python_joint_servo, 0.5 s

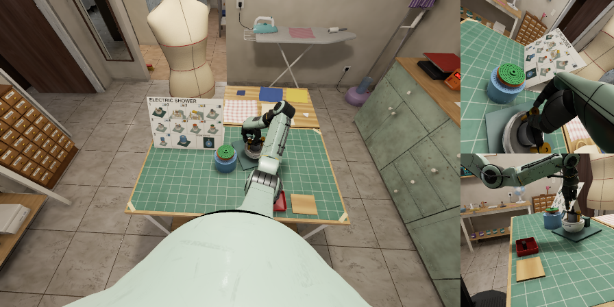R joints 17 40 63 36 -95 -75, 720 -71 1017, -1 0 -100, 45 89 0, 10, tips 20 36 149, 21 75 150, 8 53 77, -13 51 69. Torso joints 780. Camera 103 3 1750, 58 3 -81, 5 -100 0
arm.servo_j([0.304, 0.699, 1.095, 0.635, -1.655, -1.301])
arm.gripper.move(0.010)
arm.move_thumb(0.020, 0.036, 0.149)
arm.move_index(0.021, 0.075, 0.150)
arm.move_middle(0.008, 0.053, 0.077)
arm.move_ring(-0.013, 0.051, 0.069)
torso.move(0.780)

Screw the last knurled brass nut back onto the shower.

arm.servo_j([0.287, 0.561, 1.318, 0.530, -1.509, -0.933])
arm.gripper.move(0.000)
arm.move_thumb(0.020, 0.043, 0.147)
arm.move_index(0.022, 0.068, 0.149)
arm.move_middle(0.008, 0.054, 0.079)
